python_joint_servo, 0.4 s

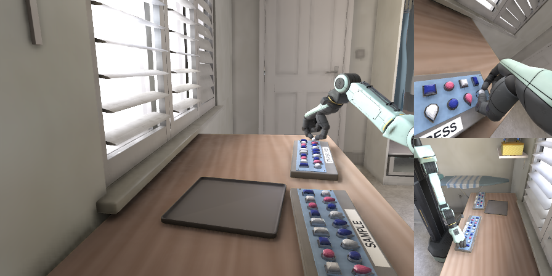R joints 50 21 100 2 -84 -3, 500 -450 38, 0 0 -100, 69 -72 0, 4, tips 23 38 129, 24 68 131, 8 52 81, -13 50 72. Torso joints 533. Base. Camera 534 831 333, 31 -93 -22, -95 -31 -3
arm.servo_j([0.864, 0.365, 1.754, 0.038, -1.469, -0.052])
arm.gripper.move(0.004)
arm.move_thumb(0.023, 0.038, 0.129)
arm.move_index(0.024, 0.068, 0.131)
arm.move_middle(0.008, 0.052, 0.081)
arm.move_ring(-0.013, 0.050, 0.072)
torso.move(0.533)
base.move(0.000, 0.000, 0.000)

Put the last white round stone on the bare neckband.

arm.servo_j([0.864, 0.358, 1.741, 0.038, -1.450, -0.053])
arm.gripper.move(0.005)
arm.move_thumb(0.023, 0.037, 0.129)
arm.move_index(0.024, 0.069, 0.131)
arm.move_middle(0.008, 0.052, 0.082)
arm.move_ring(-0.013, 0.049, 0.072)
